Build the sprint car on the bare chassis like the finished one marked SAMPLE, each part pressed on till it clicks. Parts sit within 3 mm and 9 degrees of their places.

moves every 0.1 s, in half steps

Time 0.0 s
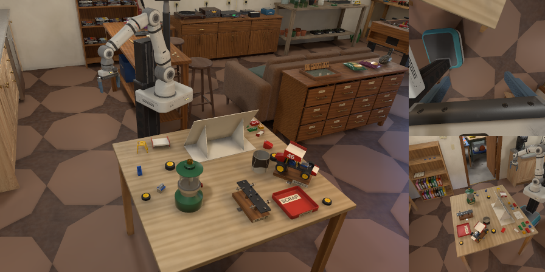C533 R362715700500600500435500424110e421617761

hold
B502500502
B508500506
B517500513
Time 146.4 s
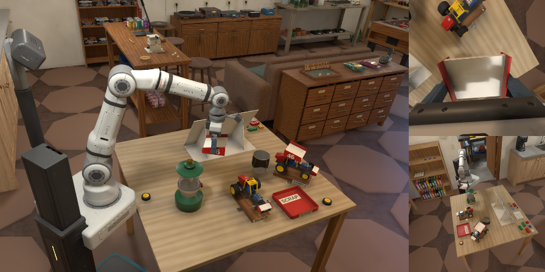C533 R520698533500600500485500401105e431619515

R498498500 B487500527
B483500533
B480500540
B477500547
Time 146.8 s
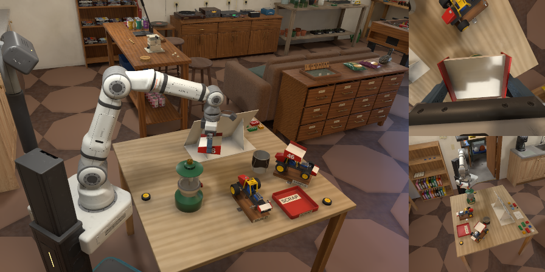C533 R514698534500600500491500400105e427619511

R500500500 B475500555
B472499562
R498500500 B470499568
R498500500 B467499574
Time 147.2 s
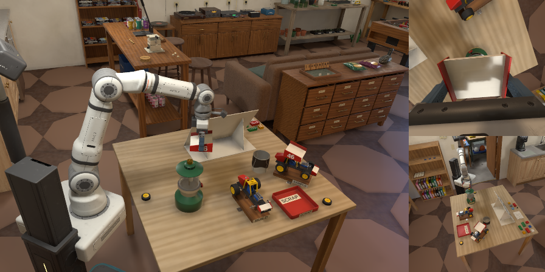C533 R504698537500600500502500400105e420619505

B464498580
B461498588
B459497594
B458497600
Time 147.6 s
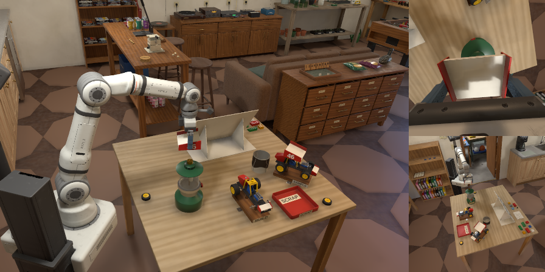C533 R489698540500600500517500401105e412619495

R498500502 B455495606
R500500500 B453495610
B452495614
B450494618
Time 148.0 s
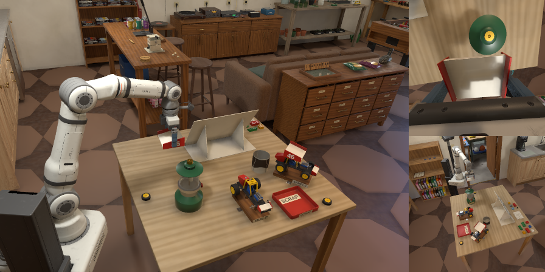C533 R469698543500600500537500407105e403619483

B447491619
B446492618
B446494616
R491500507 B442490621
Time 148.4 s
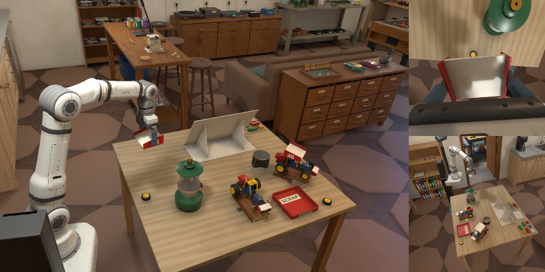C533 R443698542500600500560500420105e395619467

B439488622
B441495611
B442494617
B439489622
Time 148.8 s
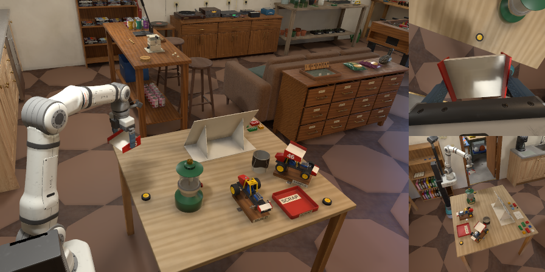C533 R420698531501600500579499439105e394619447

B440491620
B442496615
B440490620
B438488618
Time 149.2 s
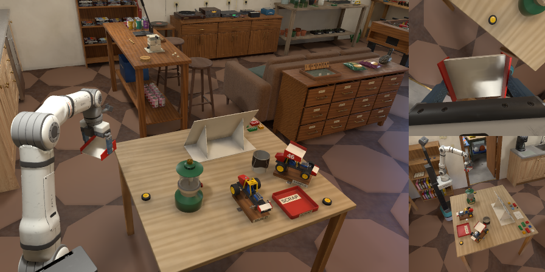C533 R400698515501600500593499462105e396619427

B441496607
B442494613
B440489616
B442493610
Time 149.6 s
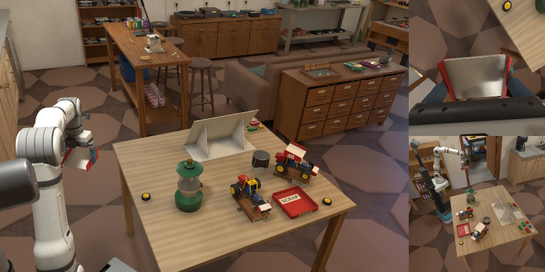C533 R388698496500600500599500486105e405619409

B444496607
B444491611
B445491608
R511500507498500502500 B449497597
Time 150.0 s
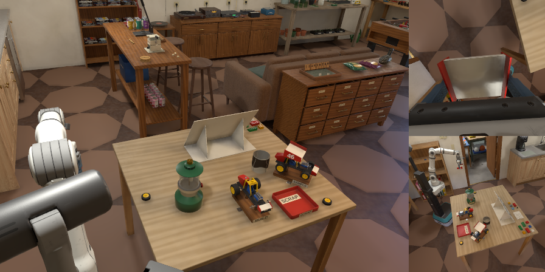C533 R378698473499600499599501511105e417619393

B449494601
B448490598
R514500514 B452496587
B454497588
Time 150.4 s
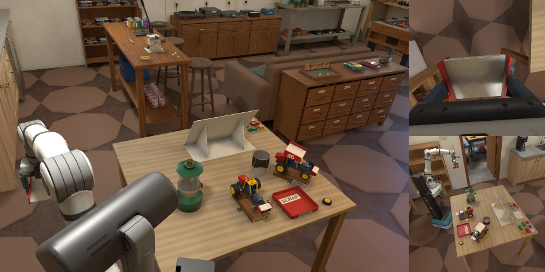C533 R373698450500600500594500533105e430619382

B454493586
B458494581
B462498575
B463495573
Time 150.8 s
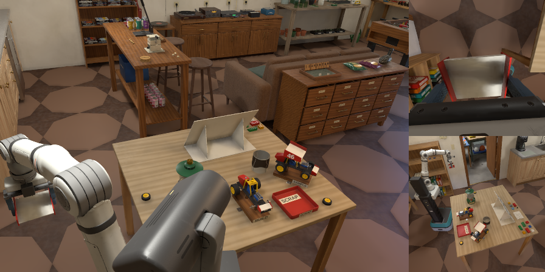C533 R372698430500600500586500552105e443619375

R505500505 B463494567
B468497557
B471497556
B473495550
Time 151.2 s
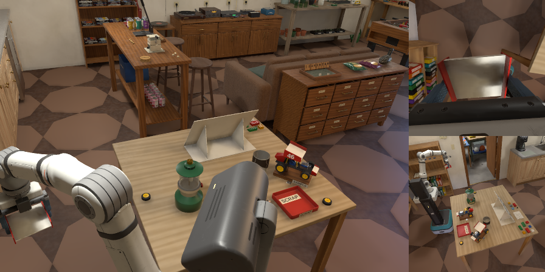C533 R376698416500600500577500564105e454619371

B476496542
R500500502 B480498537
B482497532
B484497526
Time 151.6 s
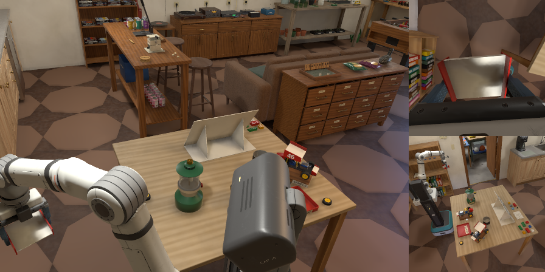C533 R380698408500600500570500571105e462619370

B488497521
R498500498 B491497517
B494497514
hold
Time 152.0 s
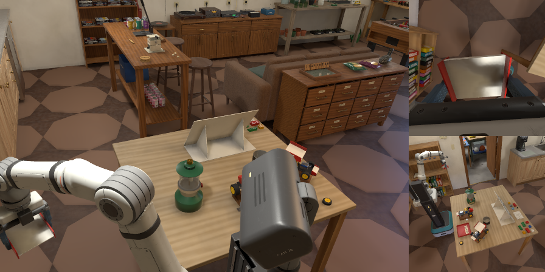C533 R381698405500600500568500574105e465619370

hold
hold
hold
hold
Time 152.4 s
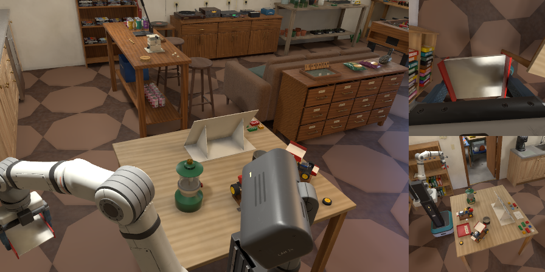C533 R381698405500600500568500574105e465619370

hold
R500500500
hold
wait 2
B499500499
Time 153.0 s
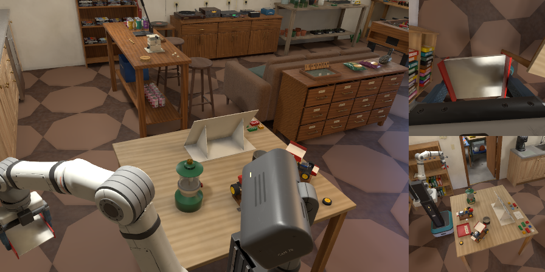C533 R381698405500600500568500574105e465619370

B495500494
B489500485
B481501472
R503498504 B472501455
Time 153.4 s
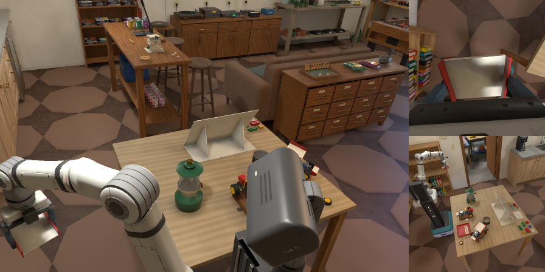C533 R385698408500600500568500573105e469619372

B464502440
B458503426
R502500502 B453504413
R502500502 B448505402
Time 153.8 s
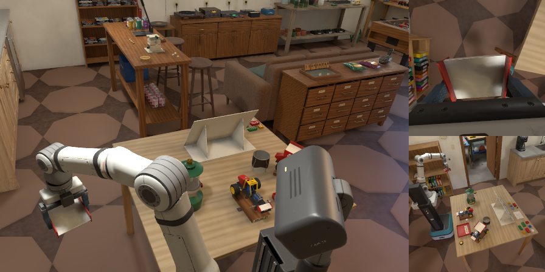C533 R403698424500600500575500567105e486619382

B444506396
B442506392
R500500502500502500500 B441507388
B441508385
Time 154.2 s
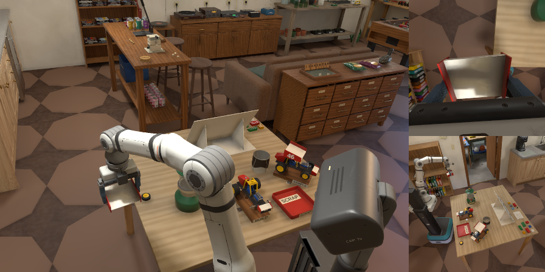C533 R444698454500600500588500548105e512619394

B443508389
B445509392
B448511400
R501498496 B452510412
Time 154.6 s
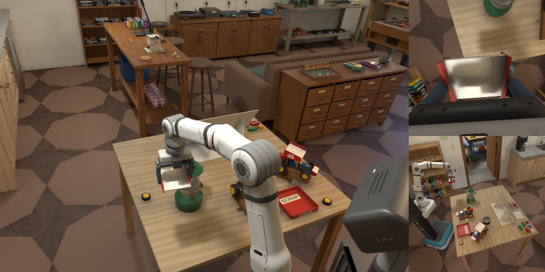C533 R488698476500600499596500527105e541620403

B460508426
B466510441
R496502499 B471512464
R497494490502498500500 B480511480
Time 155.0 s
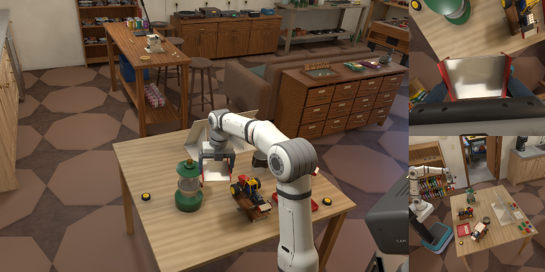C533 R520699488500600499599500510105e562619406

R494500501 B489511493
hold
R495500497
hold
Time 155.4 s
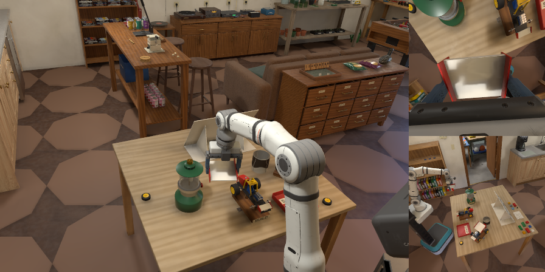C533 R527698488500600500600500508105e565619406

hold
hold
hold
hold
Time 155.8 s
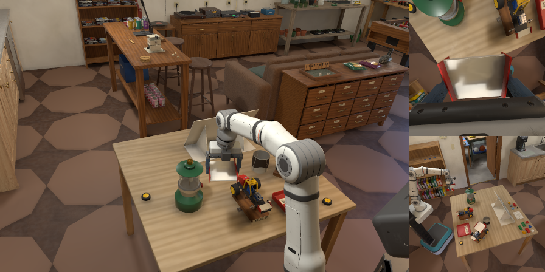C533 R527698489500600500600500508105e565619406

R505504507500498500500 B500500500
R513512518
R527524537500494500500
R540536553500492500500
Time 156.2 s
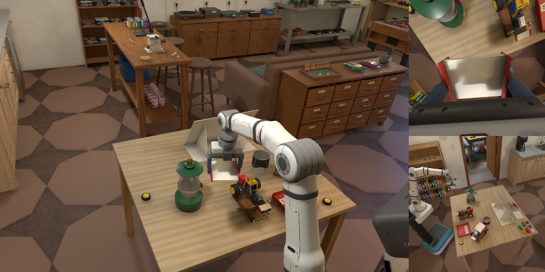C533 R530701492500600500599500511105e565620409

R550546568500490498500
R557552577500488498500
R559554579500486498500
R561554578500486500500
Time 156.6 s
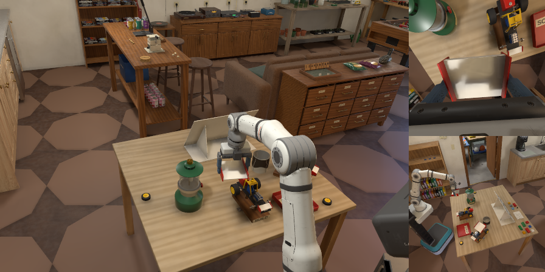C533 R541711507501600499598500519105e565626422

R561554578502486500500
R561556578502488500500
R561558576502488500500
R561558574502486500500
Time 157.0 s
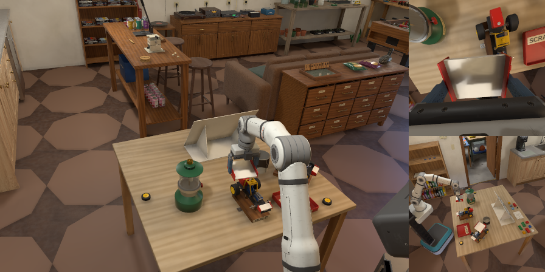C533 R554723523501600499596500528105e568635436

R561558574502486500500
R561558572502486500500
R555556565502486500500
R546552552502488500500
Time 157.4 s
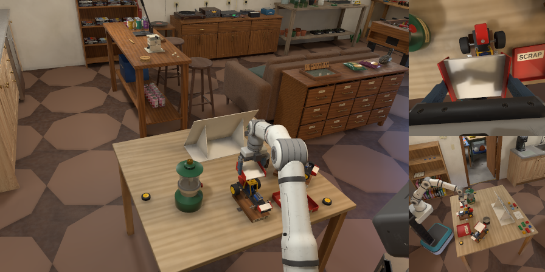C533 R566735537501600499593500538105e573646449

R527540533502490500500
R512528516
R503514506500498500500
hold
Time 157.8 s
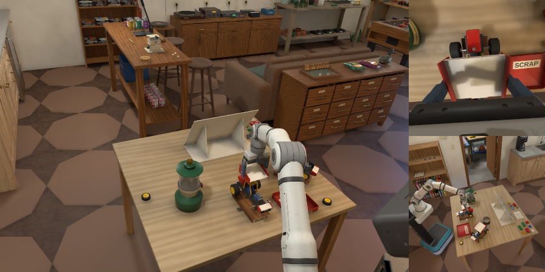C533 R570741542501600500591500542105e574651454

hold
hold
R499514496
R497528496
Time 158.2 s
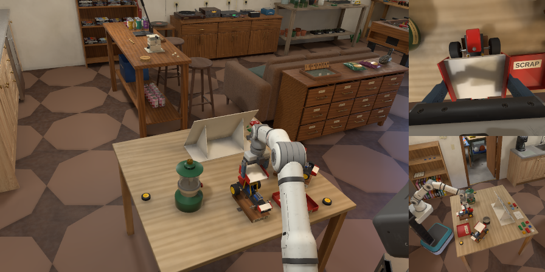C533 R570743541501600500591500542105e574652454

R498536498
R498532500
R500526498
R500520498500498500500
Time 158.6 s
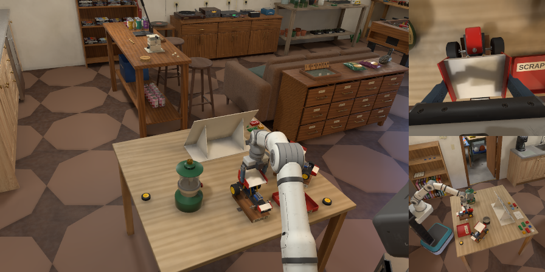C533 R570749541501600500591500542105e574654456

R500510500
hold
hold
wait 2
R500510500
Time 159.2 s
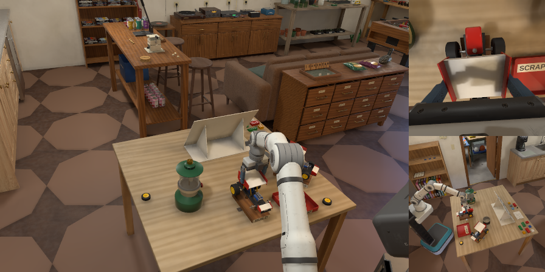C533 R570750541501600500590500543105e574654456

R500522500
R500528498
R500536498
R500536500
